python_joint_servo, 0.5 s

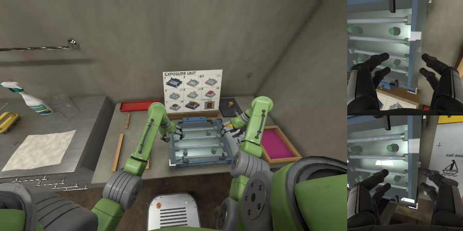R joints 34 -11 84 31 77 -150 123, 452 -372 136, 0 29 -96, -1 -96 -29, 69, tips 18 -43 146, 18 42 147, -18 43 147, -18 -43 147. L joints -23 -21 83 48 62 -128 -17, 453 -34 136, 0 -29 -96, 0 96 -29, 70, tips 19 43 147, 18 -42 146, -18 -42 146, -18 43 146. Torso joints 748. Base. Camera 109 -8 769, 63 -5 -78, -8 -100 0
right.servo_j([0.588, -0.185, 1.473, 0.535, 1.340, -2.611, 2.148])
right.gripper.move(0.069)
right.move_thumb(0.018, -0.043, 0.146)
right.move_index(0.018, 0.042, 0.147)
right.move_middle(-0.018, 0.043, 0.147)
right.move_ring(-0.018, -0.043, 0.147)
left.servo_j([-0.401, -0.375, 1.444, 0.844, 1.080, -2.238, -0.293])
left.gripper.move(0.070)
left.move_thumb(0.019, 0.043, 0.147)
left.move_index(0.018, -0.042, 0.146)
left.move_middle(-0.018, -0.042, 0.146)
left.move_ring(-0.018, 0.043, 0.146)
torso.move(0.748)
base.move(0.000, 0.000, 0.000)

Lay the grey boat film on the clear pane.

right.servo_j([0.586, -0.192, 1.478, 0.537, 1.340, -2.610, 2.150])
right.gripper.move(0.070)
right.move_ring(-0.018, -0.044, 0.147)
left.servo_j([-0.401, -0.376, 1.444, 0.845, 1.080, -2.237, -0.294])
left.move_ring(-0.018, 0.044, 0.146)
